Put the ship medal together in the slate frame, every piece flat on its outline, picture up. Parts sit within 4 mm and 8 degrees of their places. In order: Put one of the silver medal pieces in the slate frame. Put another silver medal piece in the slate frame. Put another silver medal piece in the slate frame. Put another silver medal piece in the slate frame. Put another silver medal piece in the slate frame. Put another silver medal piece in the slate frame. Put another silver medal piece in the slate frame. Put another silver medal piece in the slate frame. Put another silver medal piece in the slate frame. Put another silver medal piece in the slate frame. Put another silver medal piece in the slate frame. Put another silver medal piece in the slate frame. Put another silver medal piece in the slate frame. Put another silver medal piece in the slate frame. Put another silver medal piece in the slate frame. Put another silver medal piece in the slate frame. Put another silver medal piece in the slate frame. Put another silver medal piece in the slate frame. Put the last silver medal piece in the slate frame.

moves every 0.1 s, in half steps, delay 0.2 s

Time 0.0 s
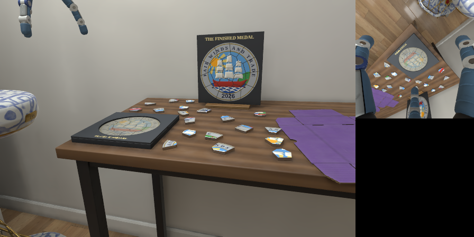C517 R427486406501600500502500600142t500418647i571541647m429541647e350404425

hold
B503502497
B510508489
B520516477
B530523466
B538528459
B543531454
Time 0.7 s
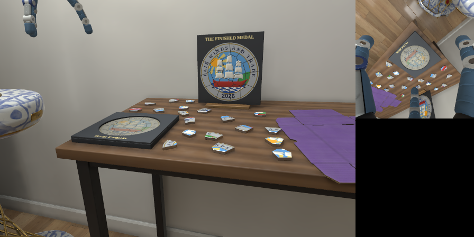C517 R431486406501600500507500600142t500418647i571541647m429541647e354404428

B544532453
B541530455
B537527460
B530522467
B520515477
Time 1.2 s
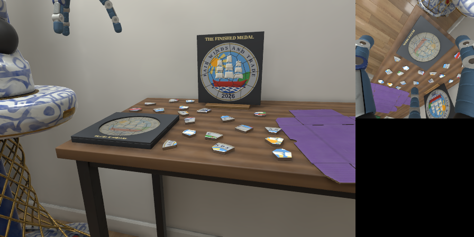C517 R449486404501600500523500597142t500418647i571541647m429541647e376404438

B509507489
hold
hold
hold
hold
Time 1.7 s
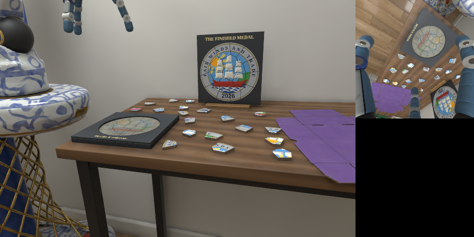C517 R455486403501600500528500596142t500418647i571541647m429541647e386404441

R501520508
R501544520500502500500
R500574533500504500500
R501592541500506500500
R502604545500506500500
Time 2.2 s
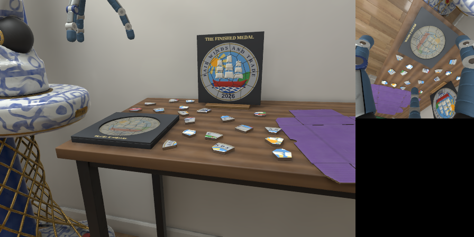C517 R455492406501600500529500596142t500418647i571541647m429541647e386404441

R502608549500508500500
R500608549500508500500
R500602545500506500500
R502586537500504500500
R502562527500504500500
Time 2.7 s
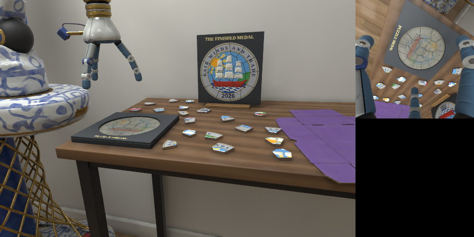C517 R455520418500600500535500594142t500418647i571541647m429541647e396405441

R500532514
hold
hold
hold
hold
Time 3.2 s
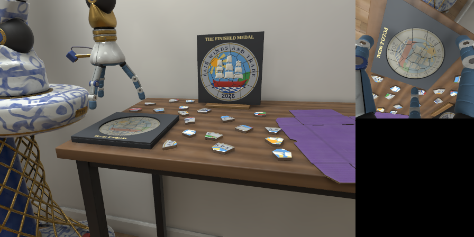C517 R456531422500600500537500593142t500418647i571541647m429541647e406407440

R500500500
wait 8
R506498499500502500500t500503500i498499500m502499500
R513498496500504500500t500508500i493496500m507496500
R517498495500504500500t500512500i490494500m510494500
R517498493500506500500t500511500i491495500m509495500
R524498492500510500500t500508500i491495500m509495500
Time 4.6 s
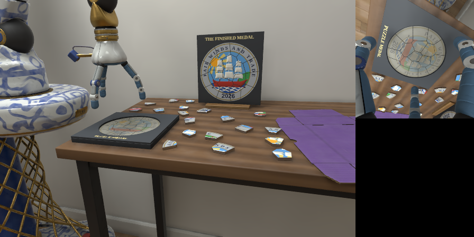C517 R458531422500600500538500592136t500424647i566538647m434538647e407408440

R532496491500512500500t500506500i491495500m509495500
R537496488500514500500t500504500i491495500m509495500
R541496487500518498500t500505500i491495500m509495500
R543498485500520498500t500506500i491495500m509495500
R547498486500520500500t500508500i491494500m509494500
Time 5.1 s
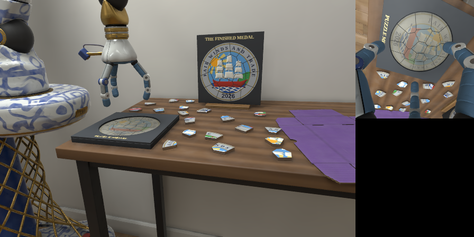C517 R465530420499600500547500588107t500436647i552530647m448530647e412409439

R549498486500524500500t500508500i490494500m510494500
R551498484498526500500t500508500i490494496m510494496
R554498483498528500500t500508500i490494492m510494492
R556500483500528498500t500508500i489494488m511494488
R554502483500530498500t500509497i496498494m504498494
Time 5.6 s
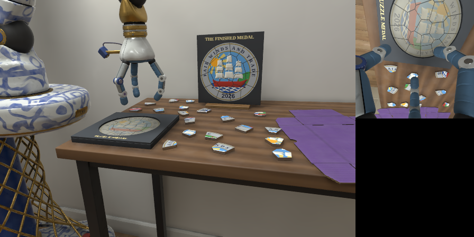C517 R478530416499600500565501576076t500448647i537521645m463521645e421413439

R554502483498530498500t500511492i497498494m503498494
R554504483498530500500t500512488i498499496m502499496
R554506483500532500500t500510491i499500500m501500500e542530505
R554508483500530498500t500510498i491495496m508495496
R553510485498530498500t500497503i499500499m501500499
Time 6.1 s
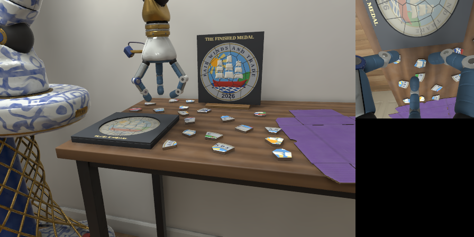C517 R492530411499600500583501555051t500465637i528516634m472516634e431420438

R553510485498530498500t500498499
R554512483498528498500t500499495m497502500
R552514482500528500500i502501500
R551514484500526500500
R551516484500524498500
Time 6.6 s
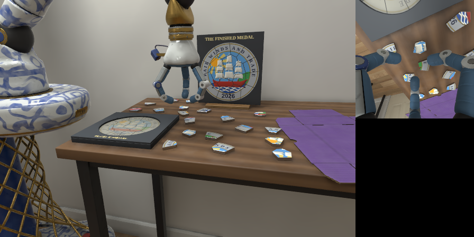C517 R506533407500600500595500531048t500467634i527516633m473516633e442429438

R551516484498524498500
R547518484498522498500
R541518487500518498500
R528520491500512498500
R517522495500508500500
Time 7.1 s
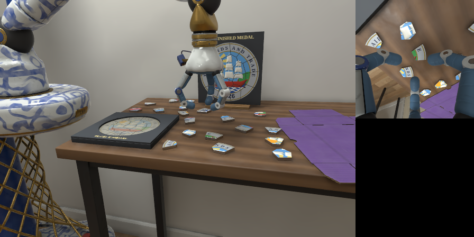C517 R519537403500600500600500510048t500468633i527516633m473516633e451442435

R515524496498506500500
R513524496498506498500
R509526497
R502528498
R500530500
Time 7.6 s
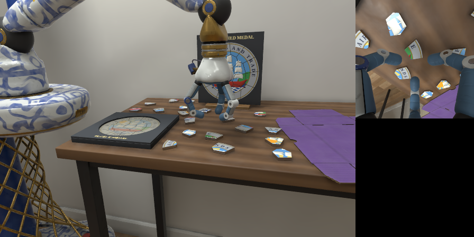C517 R524543402500600500600500502048t500468633i527516633m473516633e456449434

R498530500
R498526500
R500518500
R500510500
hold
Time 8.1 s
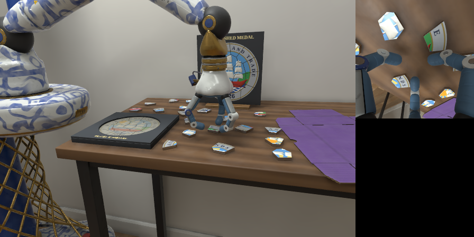C517 R524551402500600500600500503048t500468633i527516633m473516633e457453433

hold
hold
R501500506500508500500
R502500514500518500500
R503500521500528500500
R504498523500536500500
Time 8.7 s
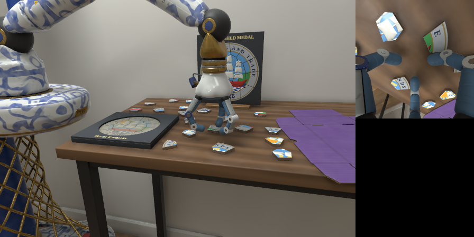C517 R524552402500600500600500500048t500468633i527516633m473516633e458454433

R504498523500542500500
R506498525500550500500
R505500529500556500500e506508534
R507500532500558500500
R507500532500550500500
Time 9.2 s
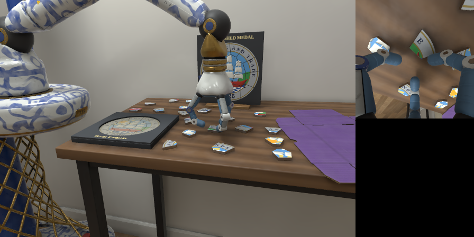C517 R525551408500600500594500467048t500468633i527516633m473516633e458454438

R504498525500538500500
R502498514500522500500
hold
R500500500
hold
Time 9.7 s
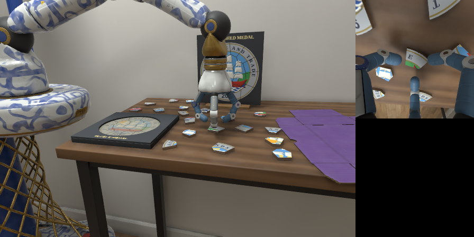C517 R526552415500600500575501433048t500468633i527516633m473516633e459455445

R500502500
R500514500500492500500
R500528500500488500500
R500532500498490500500
R500524500
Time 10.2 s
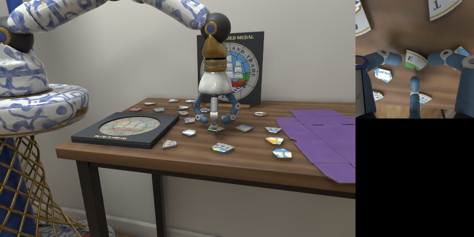C517 R526554415500600500576501436048t500468633i527516633m473516633e459456445

R500512502
hold
hold
Rt500504500i496497501m504497500
R498506500
hold
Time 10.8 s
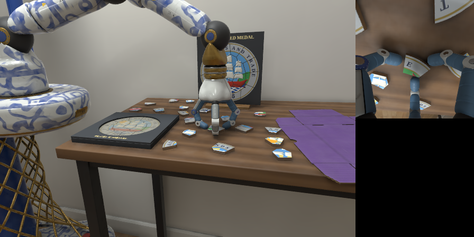C517 R526557415500600500578500438047t500468632i527516632m473516632e460458445

Rt500503501i497498501m504498501
Rt500505501i497498501m504498501
Ri497498501
R500506500t500499500i499500500m501500500
Rt500501499i496498498m504497498
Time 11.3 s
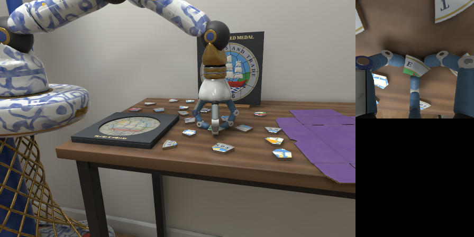C517 R526557415500600500578500438036t500474633i523513632m478513633e460458445

Rt500504497i493496496m508496495
Rt500506497i491496496m509495495
hold
hold
R500490500m508496496
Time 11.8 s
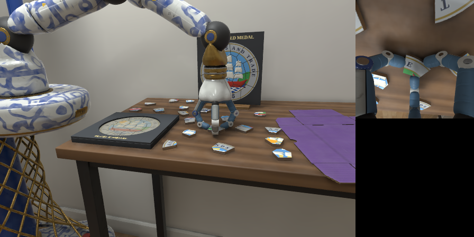C517 R526557415500600500578500438034t500475631i522512631m479512631e460458445

R498472500502504500500
R486446502500522500500
R465430500500544500500
R429442500500572500500
R393466498500596500500
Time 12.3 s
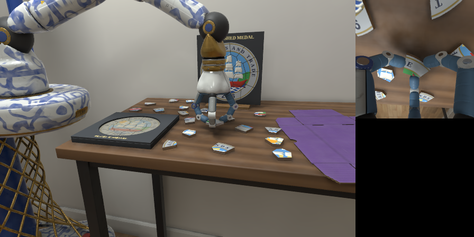C517 R524550415500600500572500430034t500475632i521512631m478512632e459454445

R376486501498606500500e448430552
R374496501498608500500e453444551
R374504501500604500500
R376510499500592502500
R411524499500562502500
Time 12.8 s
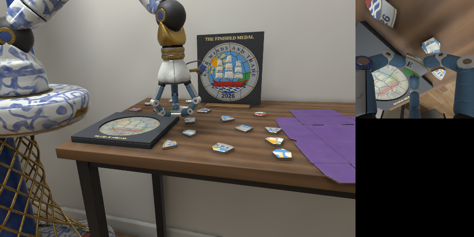C517 R497545415501600500494500400033t500475632i521512631m478512632e447436456

R453534500500534502500
R482528499i493495496m509497496
hold
hold
hold
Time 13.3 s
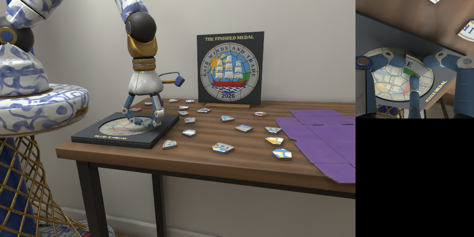C517 R481551415500600500455500411033t500475632i522512631m479512632e442431459

R500504502
R499508504500502500500
R499512504
R500512502t500504498i494497497m506498497
Rt500501499i498499499m502499499
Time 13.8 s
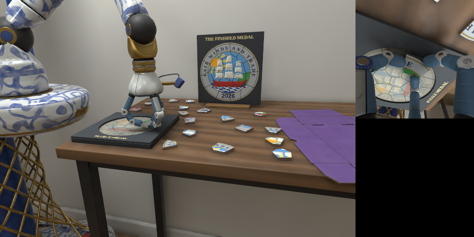C517 R481552415500600500455500411033t500475632i522512631m479512632e443432459

Rt500499500i501500500m499500500
Rt500499500i501500500m499501500
Rt500498500i501501500m499501500
Rt500497500i502502500m498502500
Rt500495500i504503500m495503500
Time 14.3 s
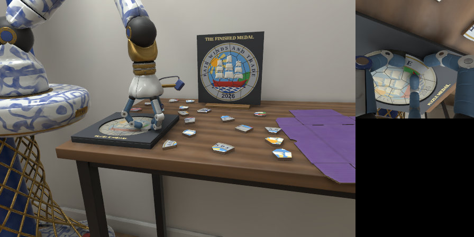C517 R481553416500600500455500411036t500474632i523512632m478512632e444433459

Rt500496501i504503501
Rt500497501m497502501
Rm498501501
hold
hold
R500484502
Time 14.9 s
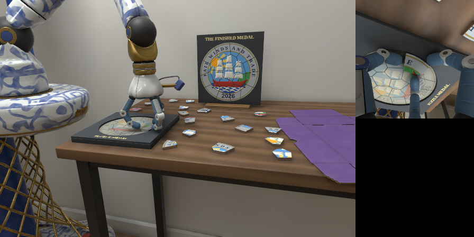C517 R481553416500600500455500411047t500468633i527515633m473516633e444433459

R498468510500494500500
R495462542500476500500
R493466578500452500500
R489474610500430500500
R487484626500412502500
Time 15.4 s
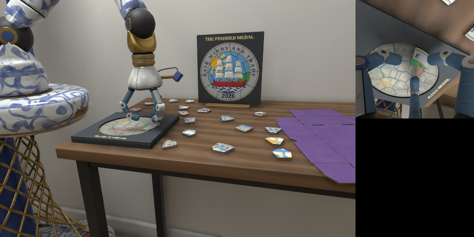C517 R480547421500600500465500406047t500468633i527515633m472516633e439429461

R486490631502402502500
R486494631502396502500e458482531
R486496629502394502500
R486502628502396502500
R486506628502396502500
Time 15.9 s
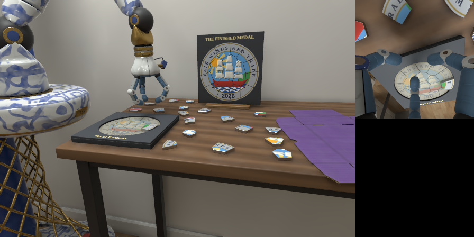C517 R476544454500600499547499412048t500468633i527515633m472516633e426420470

R486508629502398500500
R485510633502404500500
R487516626502418500500
R490532592502442502500
R493542554502466500500
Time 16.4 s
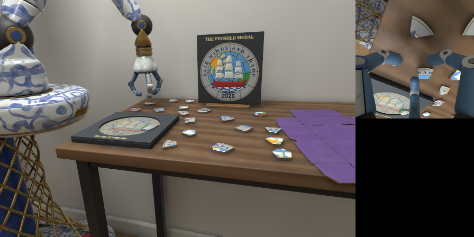C517 R472545488500600499599500483048t500468633i527515633m472516633e421421477

R496532522502486500500
hold
hold
hold
R500500498500500500500
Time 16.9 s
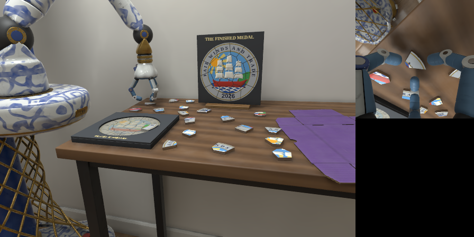C517 R471552499500600500600500505048t500468633i527515633m472516633e424426483

R500502498
R501514496500504500500
R499524494500510500500
R499528496
R498522498
R500514498
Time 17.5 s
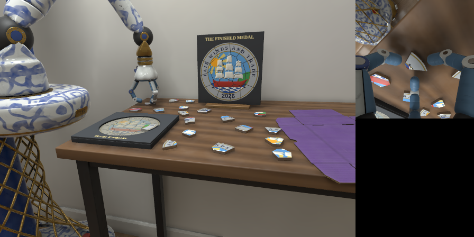C517 R471555498500600500600500502048t500468633i527515633m472516633e425427484

hold
Ri500501501
Rt500504500i496498501m504498500
hold
hold
Rt500504501i496498501m504498501
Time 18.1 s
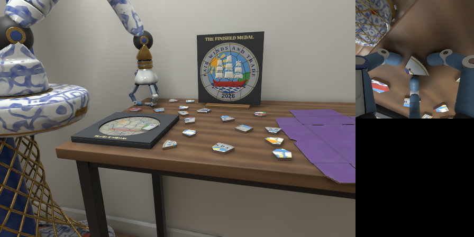C517 R471557498500600500600500501046t500469632i527515632m473515632e427428484

Rt500505501i496498501m504498501
hold
Rt500503500i496498500m504498500
Rt500503500i496498500m504498500
Rt500503500i496498500m504498500
